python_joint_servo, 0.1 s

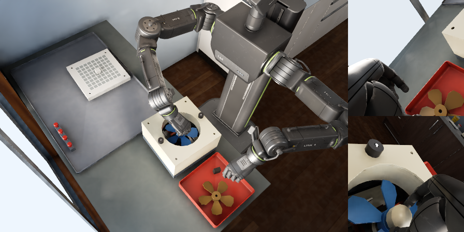R joints 100 16 -105 82 131 -56 -56, 483 63 121, 0 -2 -100, -32 95 -2, 17, tips 14 18 104, 13 58 105, 6 38 53, -9 36 47, -18 35 43. L joints 131 77 -122 113 88 -59 23, 502 329 207, 0 0 -100, -97 25 0, 24, tips 12 -14 104, 12 -65 105, 6 -37 62, -8 -34 55, -18 -33 50. Torso joints 625. Base. Camera 920 417 1138, -39 -36 -85, -73 68 5
right.servo_j([1.739, 0.279, -1.829, 1.431, 2.281, -0.980, -0.983])
right.gripper.move(0.017)
right.move_thumb(0.014, 0.018, 0.104)
right.move_index(0.013, 0.058, 0.105)
right.move_middle(0.006, 0.038, 0.053)
right.move_ring(-0.009, 0.036, 0.047)
right.move_little(-0.018, 0.035, 0.043)
left.servo_j([2.290, 1.336, -2.127, 1.968, 1.533, -1.036, 0.393])
left.gripper.move(0.024)
left.move_thumb(0.012, -0.014, 0.104)
left.move_index(0.012, -0.065, 0.105)
left.move_middle(0.006, -0.037, 0.062)
left.move_ring(-0.008, -0.034, 0.055)
left.move_little(-0.018, -0.033, 0.050)
torso.move(0.625)
base.move(0.000, 0.000, 0.000)

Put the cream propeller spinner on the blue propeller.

right.servo_j([2.045, 0.262, -2.190, 1.731, 2.070, -0.426, -0.097])
right.gripper.move(0.002)
right.move_thumb(0.014, 0.033, 0.100)
right.move_index(0.015, 0.043, 0.101)
right.move_ring(-0.009, 0.036, 0.046)
left.servo_j([2.288, 1.335, -2.128, 1.962, 1.536, -1.034, 0.389])
left.gripper.move(0.025)
left.move_thumb(0.013, -0.014, 0.104)
left.move_little(-0.017, -0.033, 0.050)
